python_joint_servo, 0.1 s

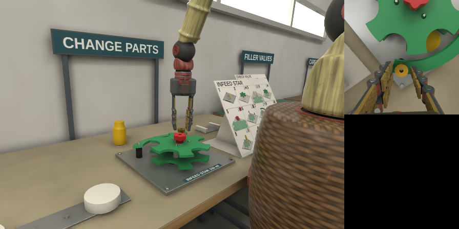R joints 24 15 42 98 0 26 -146, 476 -195 914, 0 0 -100, 84 53 0, 38. Torso joints 310. Base. Camera 182 525 1140, 41 -88 -23, -90 -43 2
arm.servo_j([0.416, 0.254, 0.729, 1.708, 0.002, 0.447, -2.553])
arm.gripper.move(0.038)
torso.move(0.310)
base.move(0.000, 0.000, 0.000)

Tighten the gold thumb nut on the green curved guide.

arm.servo_j([0.415, 0.264, 0.735, 1.703, 0.004, 0.436, -2.831])
arm.gripper.move(0.019)
